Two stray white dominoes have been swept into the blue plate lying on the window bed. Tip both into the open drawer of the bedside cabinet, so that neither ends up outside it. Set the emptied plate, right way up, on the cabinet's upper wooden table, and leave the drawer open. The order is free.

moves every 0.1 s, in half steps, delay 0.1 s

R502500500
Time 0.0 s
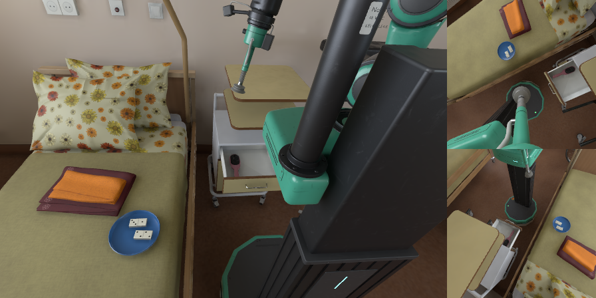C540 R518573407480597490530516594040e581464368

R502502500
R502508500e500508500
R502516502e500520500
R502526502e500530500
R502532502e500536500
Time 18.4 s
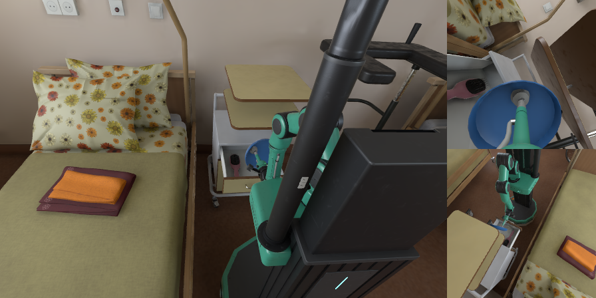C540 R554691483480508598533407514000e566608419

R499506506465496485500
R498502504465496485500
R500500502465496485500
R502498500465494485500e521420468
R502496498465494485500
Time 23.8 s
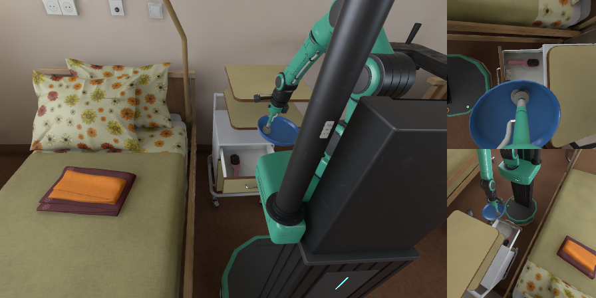C540 R559645461493597523489476596000e577517398

R500470500e500468498
R500468502e500466498
R500468502e500468498
R498470502e500468498
R498468502e500468498
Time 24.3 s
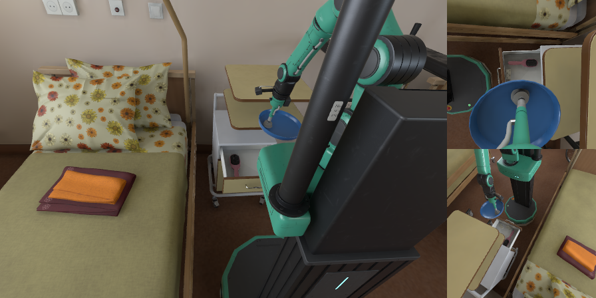C540 R559638460493597523489476596000e576509398

R498470502e500468498
R498468502e500468496
R500470502e500468498
R500466502e502466496
R498468502e500468498
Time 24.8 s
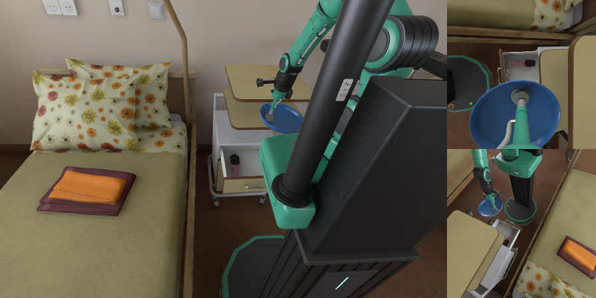C540 R559629460493597523489476596000e576501398

R498468502e500468496
R498470502e500468498
R498468502e500466496
R498468502e500466498
R498468502e500466498
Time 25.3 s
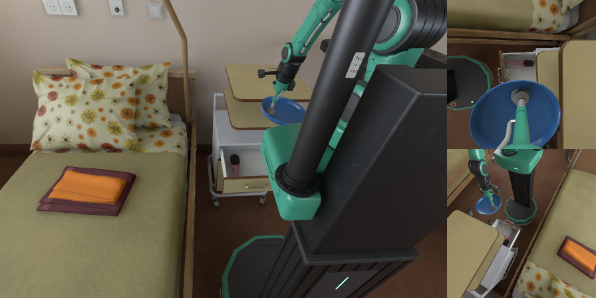C540 R559621461493597523489476596000e576492398

R500468502e500466498
R500468502e500466496
R498468502e500468496
R498470500e500468496
R498468502e500468496
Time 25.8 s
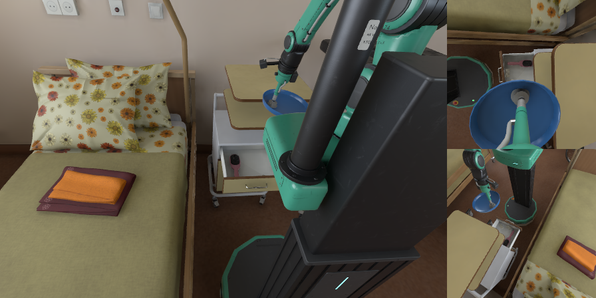C540 R560612460493597523489476596000e576484398

R498468502e500468496
R498472502e500470498
R498478502e498472502
R498486502e498478504
Re500490502
